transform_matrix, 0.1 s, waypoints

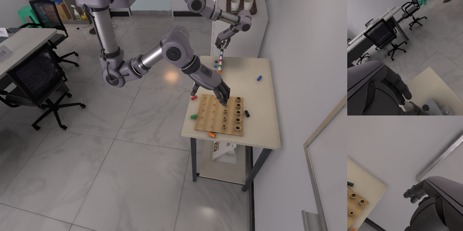R 380 -280 357, 0 0 -100, 100 0 0, 96, tips 15 -12 123, 26 105 124, 5 106 125, -16 106 122, -40 102 103. L 404 420 136, 0 0 -100, 100 -1 0, 19, tips 15 -30 124, 22 -64 125, 5 -64 126, -11 -40 66, -27 -37 59. Base. Camera 414 -779 849, -22 60 -77, 97 23 -10
right matrix: 0.001 1.000 0.000 0.380 1.000 -0.001 -0.003 -0.280 -0.003 0.000 -1.000 0.357; gripper: 0.096; thumb: 0.015 -0.012 0.123; index: 0.026 0.105 0.124; middle: 0.005 0.106 0.125; ring: -0.016 0.106 0.122; little: -0.040 0.102 0.103
left matrix: 0.006 1.000 0.003 0.404 1.000 -0.006 0.002 0.420 0.002 0.003 -1.000 0.136; gripper: 0.019; thumb: 0.015 -0.030 0.124; index: 0.022 -0.064 0.125; middle: 0.005 -0.064 0.126; ring: -0.011 -0.040 0.066; little: -0.027 -0.037 0.059
base: 0.000 0.000 0.000

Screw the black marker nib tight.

right matrix: 0.007 1.000 -0.002 0.380 1.000 -0.007 0.002 -0.280 0.002 -0.002 -1.000 0.357
left matrix: 0.001 1.000 0.000 0.403 1.000 -0.001 -0.004 0.419 -0.004 0.000 -1.000 0.136; ring: -0.012 -0.040 0.065
